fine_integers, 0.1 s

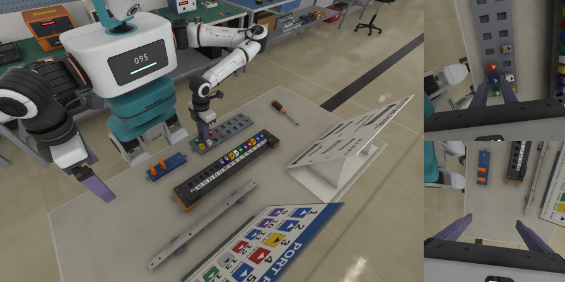R 365 -298 248, 0 0 -100, 99 -12 0, 128. L 301 115 34, 0 0 -100, 99 -12 0, 32. Base. Camera 750 -260 679, -47 45 -76, 70 71 -1
36536,-29759,24789,23510,20828,-27,12800,30127,11550,3382,23457,20833,-35,3197,0,0,0

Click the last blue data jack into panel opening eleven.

36534,-29763,24786,23512,20829,-27,12800,30115,11577,3144,23440,20833,-32,3197,10,-3,-2
